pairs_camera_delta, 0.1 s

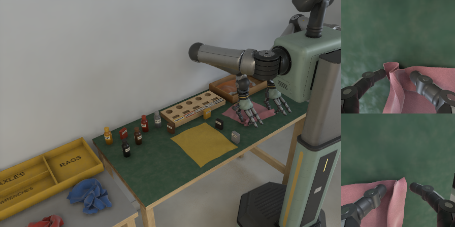R 623 -22 1835, 17 90 40, 54 26 -80, 35, tips 0 -27 145, 23 100 131, 0 26 146, -23 102 129. L 436 43 1757, 17 90 41, -55 -26 80, 36, tips 0 28 145, 23 -100 131, 0 -26 146, -23 -98 133. Base. Camera 1083, -6 -82 -57

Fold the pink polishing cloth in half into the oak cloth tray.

R: position x=+0 y=+0 z=+0 grip=+1 thumb thumb_x=+0 thumb_y=-1 thumb_z=+0 index index_x=+0 index_y=+2 index_z=-2 middle middle_x=+0 middle_y=+0 middle_z=+0 ring ring_x=+0 ring_y=+0 ring_z=+0 | L: grip=+1 thumb thumb_x=+0 thumb_y=+1 thumb_z=+0 index index_x=+0 index_y=-2 index_z=-1 middle middle_x=+0 middle_y=-1 middle_z=+1 ring ring_x=+0 ring_y=-4 ring_z=-4 | base forward=+0 left=+0 turn_left=+0.0
